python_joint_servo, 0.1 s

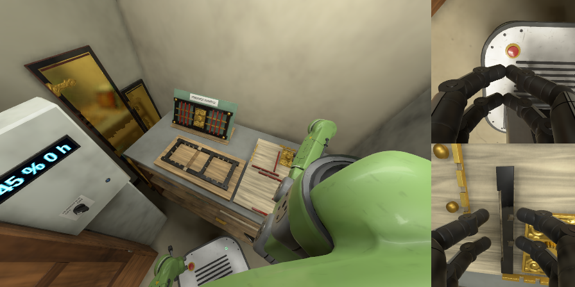R joints 58 -4 65 47 120 137 26, 293 -607 842, -11 -9 -99, 74 66 -15, 29, tips 18 -22 146, 18 22 146, -18 22 146, -18 -23 146. L joints -27 -35 6 85 18 -66 135, 158 157 492, 0 0 -100, 0 -100 0, 0, tips 18 9 146, 18 -4 146, -18 -6 146, -18 7 146. Torso joints 660. Base. Head -22 50. Camera 102 -30 1502, 59 -24 -77, -38 -92 0
right.servo_j([1.012, -0.066, 1.134, 0.825, 2.090, 2.383, 0.459])
right.gripper.move(0.029)
right.move_thumb(0.018, -0.022, 0.146)
right.move_index(0.018, 0.022, 0.146)
right.move_middle(-0.018, 0.022, 0.146)
right.move_ring(-0.018, -0.023, 0.146)
left.servo_j([-0.478, -0.609, 0.104, 1.485, 0.313, -1.150, 2.362])
left.gripper.move(0.000)
left.move_thumb(0.018, 0.009, 0.146)
left.move_index(0.018, -0.004, 0.146)
left.move_middle(-0.018, -0.006, 0.146)
left.move_ring(-0.018, 0.007, 0.146)
torso.move(0.660)
base.move(0.000, 0.000, 0.000)
head.move(-0.391, 0.879)

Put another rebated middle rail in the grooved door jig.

right.servo_j([1.008, -0.068, 1.136, 0.826, 2.088, 2.385, 0.461])
right.move_index(0.018, 0.023, 0.146)
right.move_ring(-0.018, -0.023, 0.147)
left.move_thumb(0.018, 0.006, 0.145)
left.move_index(0.018, -0.001, 0.145)
left.move_middle(-0.018, -0.003, 0.144)
left.move_ring(-0.018, 0.003, 0.144)
